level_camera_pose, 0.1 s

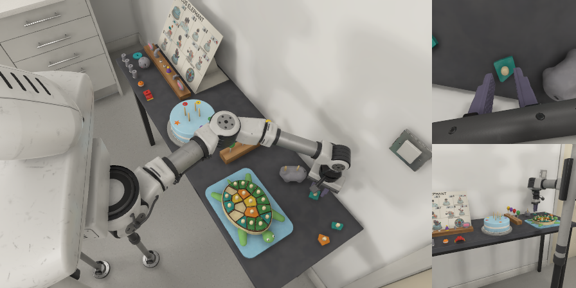R 374 1001 478, 0 100 -1, -84 0 54, 29. Base. Camera 1828, 0 83 56, 100 0 0
R593750369500600499416500554029 B500500500

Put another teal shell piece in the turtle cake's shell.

R594751370500600499416500554029
